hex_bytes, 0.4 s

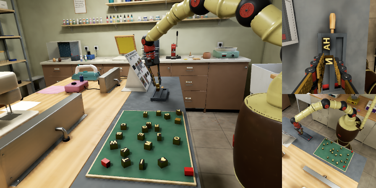R 96 316 1185, 20 98 -5, 97 -20 -16, 23. Base. Camera 400, -1 32 95, 100 4 0

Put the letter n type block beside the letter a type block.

8357EC80B7F27FA868DDD800800800
